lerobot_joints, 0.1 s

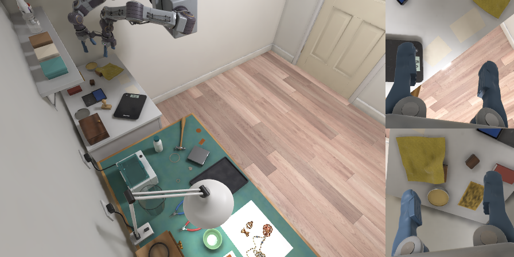R joints 110 -5 -10 46 -37 -64 -98, 526 -165 355, -7 7 -99, 75 66 -1, 72. L joints 113 -9 60 74 51 -22 -49, 433 -58 356, 16 -19 -97, -75 -66 0, 72. Torso joints 730. Base. Camera 558 1249 1182, -28 -52 -81, -88 48 -1
{"right_j1.pos": 110.1, "right_j2.pos": -4.7, "right_j3.pos": -10.2, "right_j4.pos": 46.1, "right_j5.pos": -36.9, "right_j6.pos": -63.9, "right_j7.pos": -97.5, "right_grip.pos": 100, "left_j1.pos": 113.3, "left_j2.pos": -8.6, "left_j3.pos": 60.4, "left_j4.pos": 74.0, "left_j5.pos": 51.2, "left_j6.pos": -22.3, "left_j7.pos": -48.8, "left_grip.pos": 100, "t1.pos": 729.7, "forward.pos": 0.0, "left.pos": 0.0, "turn_left.pos": 0.0}

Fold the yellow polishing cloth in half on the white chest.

{"right_j1.pos": 110.1, "right_j2.pos": -4.7, "right_j3.pos": -10.2, "right_j4.pos": 46.1, "right_j5.pos": -36.9, "right_j6.pos": -63.9, "right_j7.pos": -97.5, "right_grip.pos": 100, "left_j1.pos": 113.3, "left_j2.pos": -8.6, "left_j3.pos": 60.4, "left_j4.pos": 74.1, "left_j5.pos": 51.2, "left_j6.pos": -22.3, "left_j7.pos": -48.8, "left_grip.pos": 100, "t1.pos": 729.7, "forward.pos": 7.5, "left.pos": -15.9, "turn_left.pos": -5.7}
